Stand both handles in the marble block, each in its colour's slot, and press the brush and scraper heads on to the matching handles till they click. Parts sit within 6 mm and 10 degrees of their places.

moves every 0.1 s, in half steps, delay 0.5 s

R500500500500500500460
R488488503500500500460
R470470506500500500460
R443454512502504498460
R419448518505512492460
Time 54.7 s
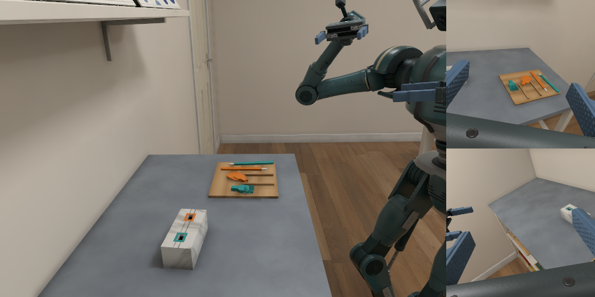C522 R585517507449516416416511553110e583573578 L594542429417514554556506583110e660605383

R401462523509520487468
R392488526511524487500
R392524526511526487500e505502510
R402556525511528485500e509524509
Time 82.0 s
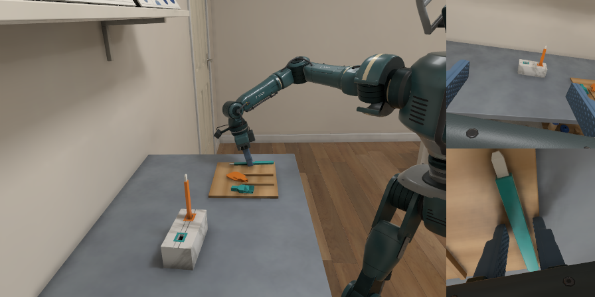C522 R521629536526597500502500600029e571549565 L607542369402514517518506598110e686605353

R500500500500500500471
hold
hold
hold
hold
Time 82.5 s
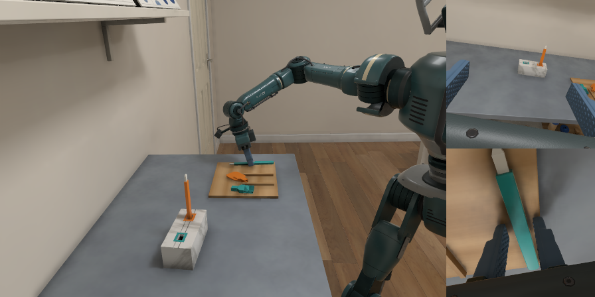C522 R522628536526597500502500600029e572549565 L607542369402514517518506598110e685605353

hold
R500478494
R497454482500500502500
R489436457503502508500
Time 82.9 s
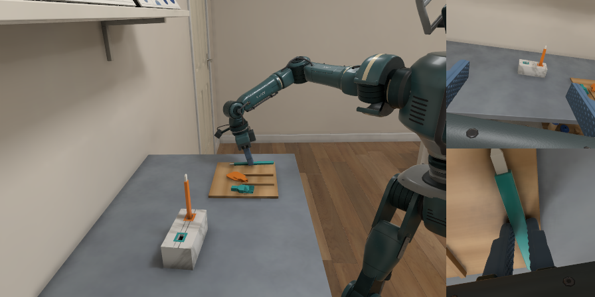C522 R522628536526597500502500600015e572549565 L607542369402514517518506598110e685605353

R481432433503502516500
R475438414504502524500
R473448406506502528500
R471458402506502530500
R470462400504502530500
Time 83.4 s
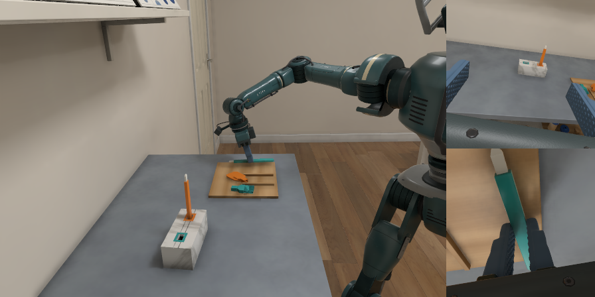C522 R521622533524597500502500600015e573548565 L607542369402514517518506598110e685605353

R470466396504502532500
R470468396505502534500
R468472396505502534500e440512444
R468474396505502534500e439508436
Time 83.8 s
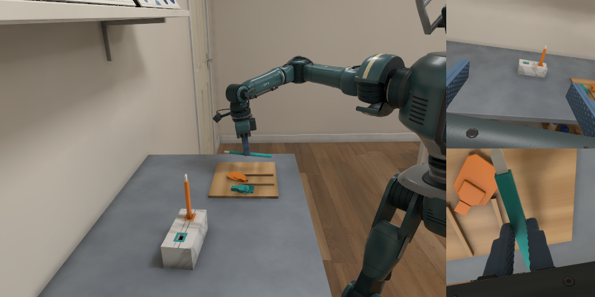C522 R516609515507600503504496600015e568549562 L607542369402514517518506598110e685605353

R468476394505502536500e438506426
R468476394505502536500e442508420
R468476394505502536500e445506412
R468478394505502536500
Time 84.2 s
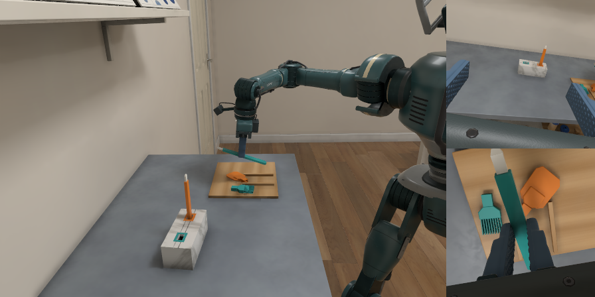C522 R510602493484598507507494600015e556552552 L607542369402514517518506598110e686605353

R470480394505502538500
R470480392503502538500
R468480392503502536500
R468482394503500536500
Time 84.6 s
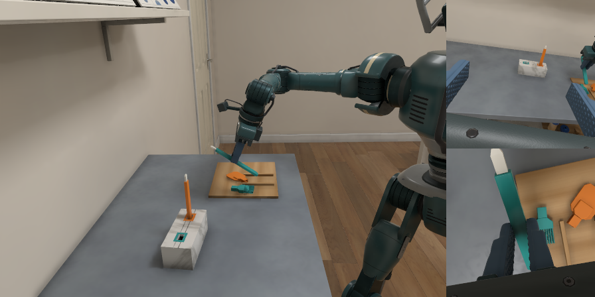C522 R502596468457589511511493599015e544554535 L607542369402514517518506598110e686605354

R470484394503500536500e490498388
R470486392503500534500e498476388 Le500502500
R470486392503500534500e507460383 Le500502500
R468488394503500534500e517462384
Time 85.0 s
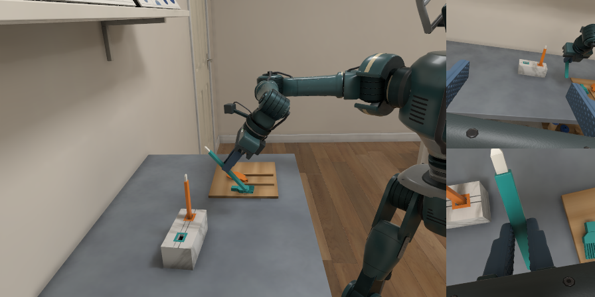C522 R497592448437577514515494599015e536555512 L607542369402514517518506598110e686605353

R468490394502500532500e529472383
R468492394502498532500e539492381
R466498398502498530500e551502384
R467508410502498526500e558518389
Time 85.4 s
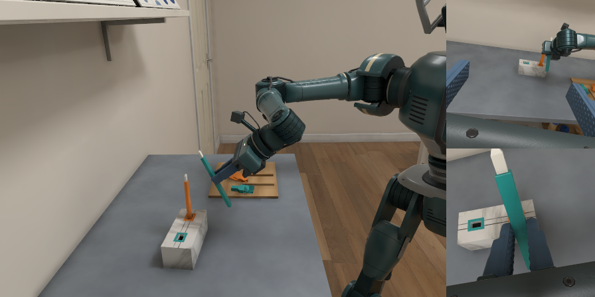C522 R490589425421558517517495598015e535551488 L607542369402514517518506598110e686605353

R473512440499498518500
R482518469499498512500
R487516493
hold
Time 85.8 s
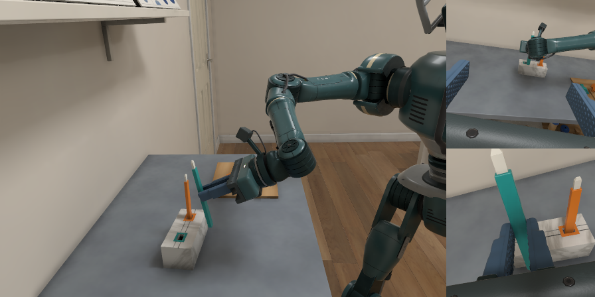C522 R483588400408535518519498598015e544549462 L607542369402514517518506598110e686605353

hold
hold
R491500519
R485500537
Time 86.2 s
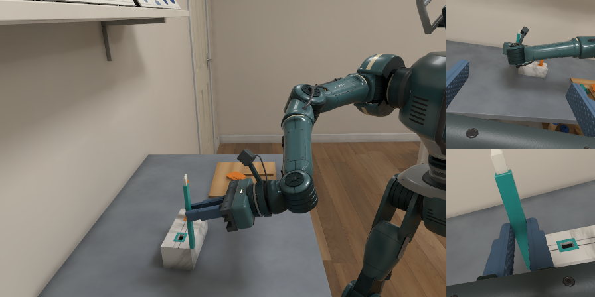C522 R479590391405526517518500598015e551554451 L607542369402514517518506598110e686605353

R476502558
R473506566
R473508564500500498500
R480512552
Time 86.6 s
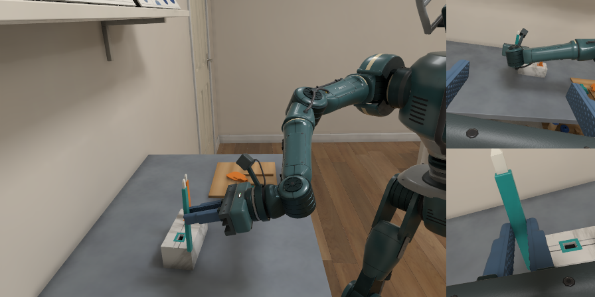C522 R479590392405526517518500598015e550554453 L607542369402514517518506598110e686605353

R487512535
R492512521
R495512510
R498514504
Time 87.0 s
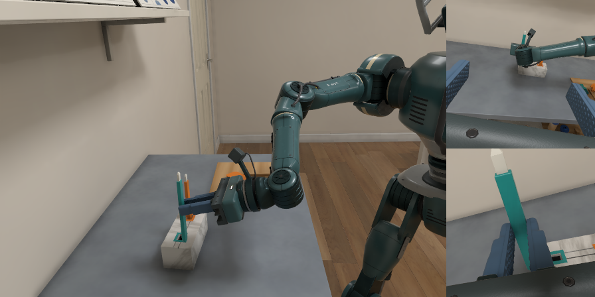C522 R474591404405526517518500598015e543551464 L607542369402514517518506598110e686605353

R500518500
R500520500
R500512500
hold
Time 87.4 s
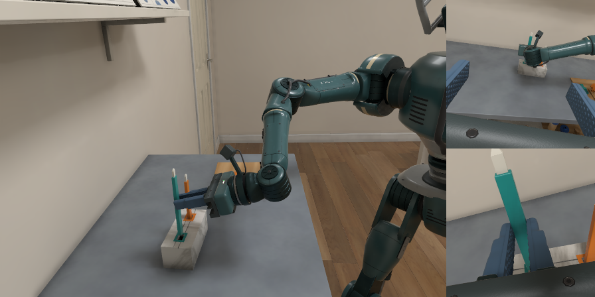C522 R471593411405527517518500598015e540551469 L607542369402514517518506598110e686605353

hold
hold
R500512500
R500524500
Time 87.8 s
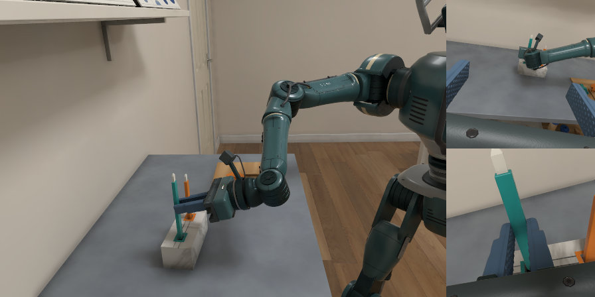C522 R471597411405527517518500598015e541553468 L607542369402514517518506598110e686605353

R500532502
R500530502
R500526502
R500524502
R500518502
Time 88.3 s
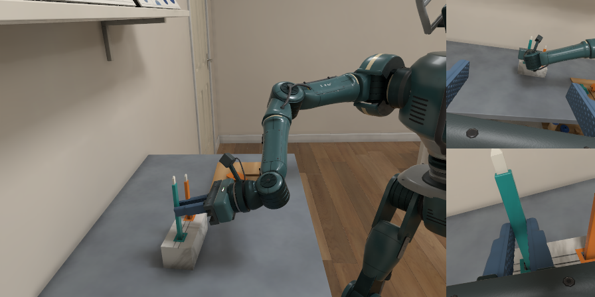C522 R471600411405527517518500598015e541555468 L607542369402514517518506598110e686605353

R500514500
hold
hold
hold
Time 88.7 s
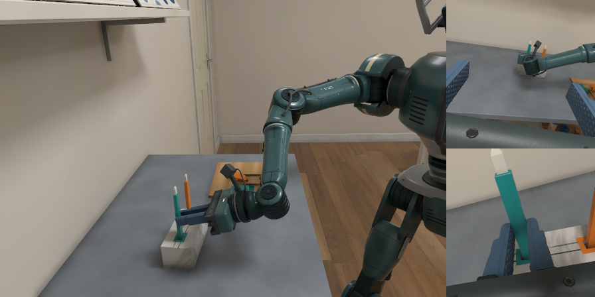C522 R471605411405527517518501598015e542558467 L607542369402514517518506598110e686605353

R500502502
R500506502
R500508502
R500512502
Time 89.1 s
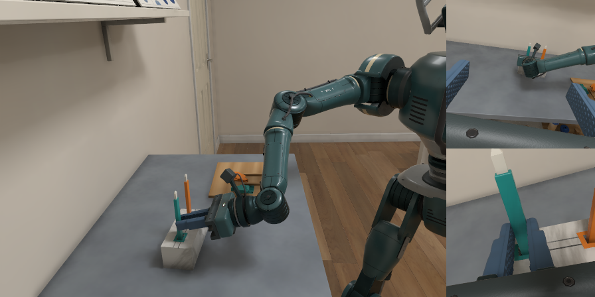C522 R471607411405527517518501598015e542559466 L607542369402514517518506598110e686605353

R500500500
hold
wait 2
R500500500500500500500
hold
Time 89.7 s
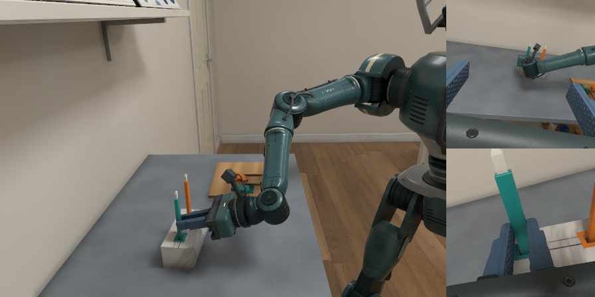C522 R471607411405526517518501598015e542559466 L608542369402514517518506598110e686605353

R500502502500500500525
hold
hold
hold
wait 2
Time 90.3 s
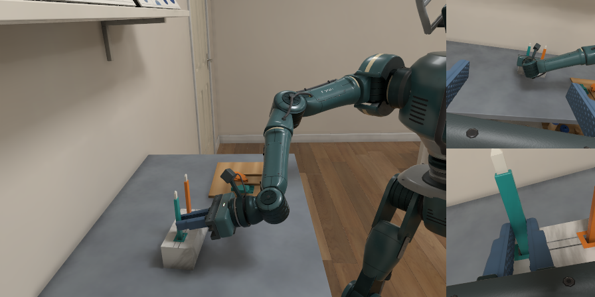C522 R471607411405526517518501598022e542559466 L607542369402514517518506598110e686605353

R512498499
R536496501
R555496514496500494500
R567496533487498487500
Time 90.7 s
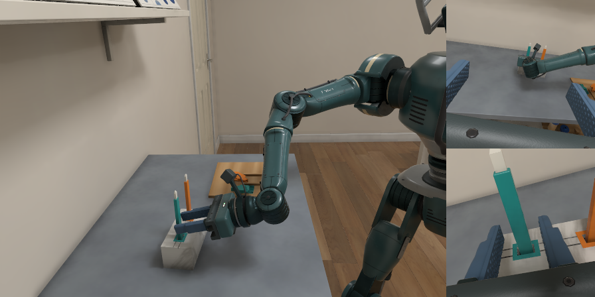C522 R471607411405526517518501598040e542559467 L607542369402514517518506598110e686605353

R564496551478498480500
R553496562476500474500
R541496567474500472500
R535496568474500472500
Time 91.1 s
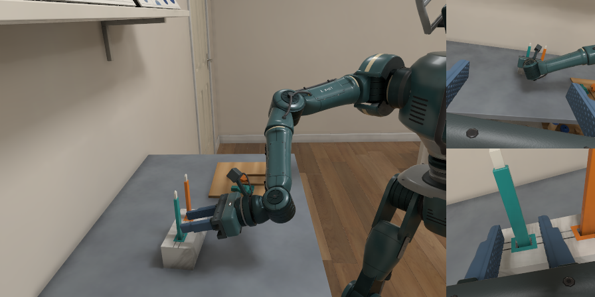C522 R478607412405528516517501598040e541557469 L607542369402514517518506598110e686605353

R531496566474500470500e496482607
R527498564474502470500e504482604
R523498566476504470500
R521500565476504468500
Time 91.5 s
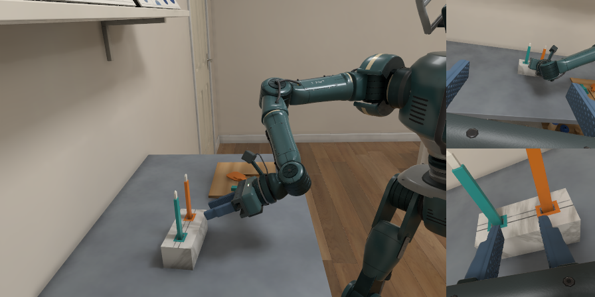C522 R489606424411546508517515597040e535552489 L607542369402514517518506598110e686605353

R519498563476504468500
R519498563478504468500
R519498563480506467500
R517500561480506467500
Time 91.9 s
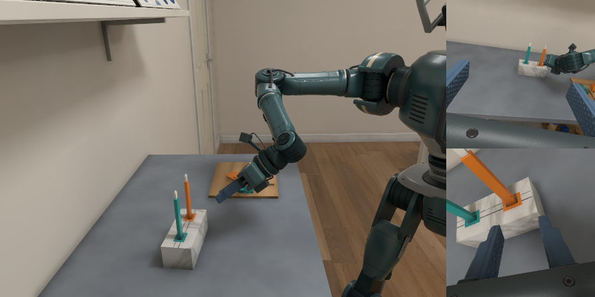C522 R495605438423564499522529593040e536549511 L607542369402513517518506598110e686605354

R515500561480506467500
R515500563481506467500
R515500563483508467500
R515500561483508465500
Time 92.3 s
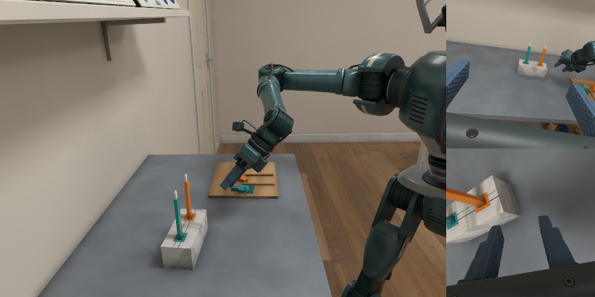C522 R499604451440579489533537587040e542549531 L607542369402514517518506598110e686605354

R515502563485508465500
R513502565485508465500
R513504565487508465500
R513506565489508463500
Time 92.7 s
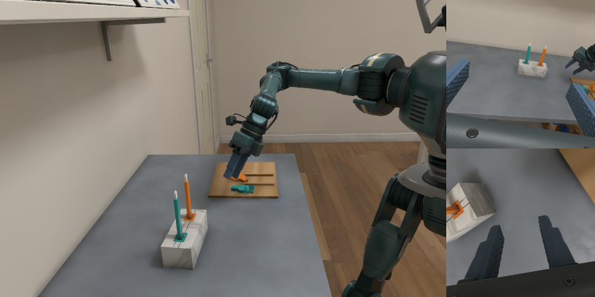C522 R502604464459589479546540579040e551550546 L607542369402514517518506598110e686605354

R515508567489510463500
R513510569491510463500
R513516569491508465500
R513522567493508464500e511508507
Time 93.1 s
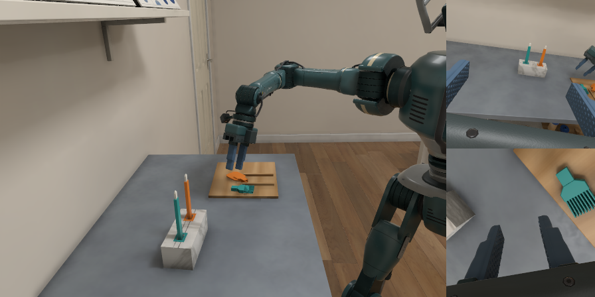C522 R505605478481594471560534572040e559551555 L607542369402514517518506598110e686605354

R515534563495508462500e502508500
R514544553497508464500
R513548537498506470500
R511542517498504478500
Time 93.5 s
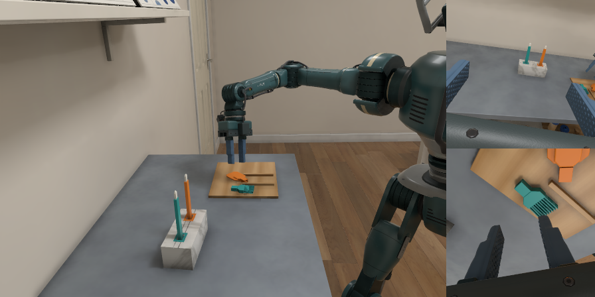C522 R508607492505593465572522566040e564552559 L607542369402514517518506598110e686605354

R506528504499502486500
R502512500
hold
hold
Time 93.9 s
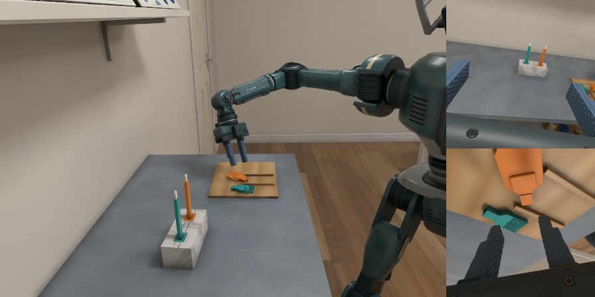C522 R511615503526588461579504562040e563553558 L607541369402514517518506598110e685605353

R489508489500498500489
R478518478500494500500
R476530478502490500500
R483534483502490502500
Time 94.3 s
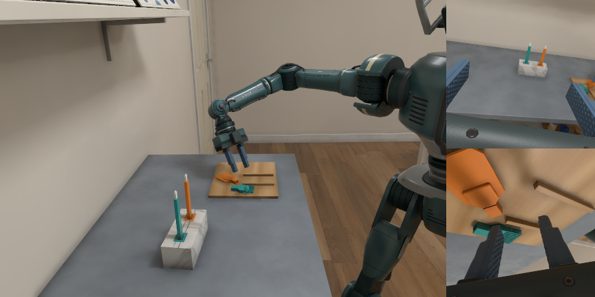C522 R511619504531586460579500561040e561553557 L607542369402514517518506598110e685605353

R489530491500492502500e478500478
R496522496500494500500e487496487
R498514500
hold
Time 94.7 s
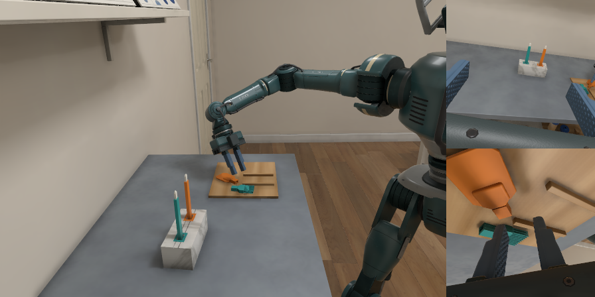C522 R508623500533587462576499565029e556554552 L607542369402514517518506598110e685605353

R500500500
hold
hold
hold
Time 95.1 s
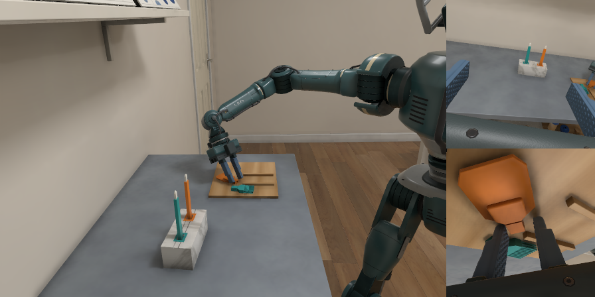C522 R507627499534587463574499567029e552554548 L607542369402514517518506598110e686605353

R500500500500500500471
hold
hold
hold
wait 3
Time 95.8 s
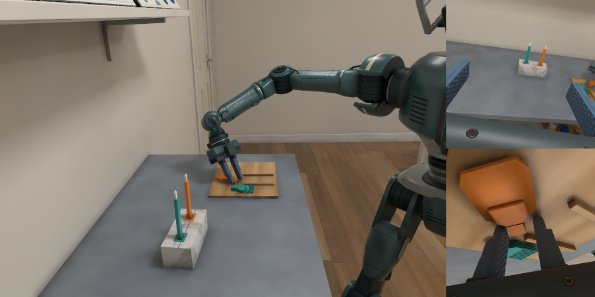C522 R507627499534587463574499567021e552554548 L607542369402514517518506598110e686605353

hold
R500476498
R500454494500500502500
R497440486501498514500
R495442480504494524500
R492446479504492532500
R490456479507490534500
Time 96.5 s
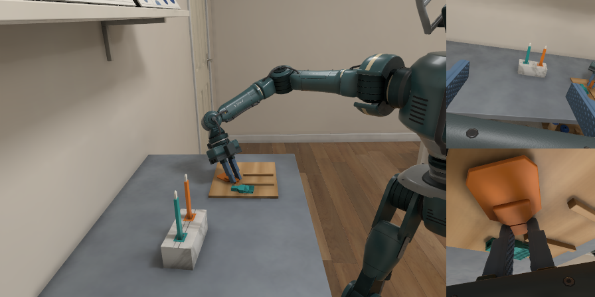C522 R507627499534587464574499567016e553554548 L607542369402514517518506598110e686605353

R490460479507490536500
R490462477509490535500
R490464477509490535500
R490466475511490535500
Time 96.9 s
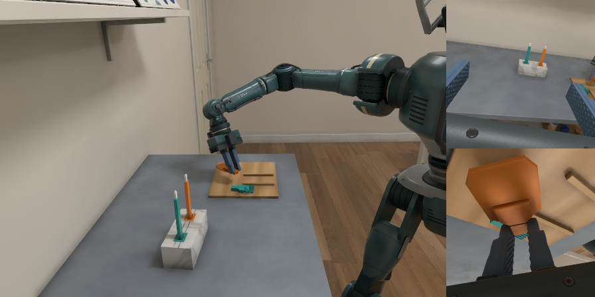C522 R506615496524591466572507569016e557552553 L607542369402514517518506598110e686605353

R490468475513490535500
R490468475513490533500
R490470475515490533500
R490470475515490533500
